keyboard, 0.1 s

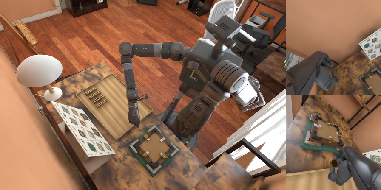R 44 1084 550, 0 100 -1, 21 -1 -98, 10, tips 17 29 107, 18 63 108, 7 45 62, -10 42 56, -22 42 51. L 174 524 259, 0 100 0, 75 0 66, 6, tips 17 -32 106, 18 -62 108, 6 -43 74, -10 -41 66, -22 -39 59. Base. Camera 1145, 7 81 59, 100 -8 0

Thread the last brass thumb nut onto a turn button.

R> d12 r1 s8 q4 x10 L> x1
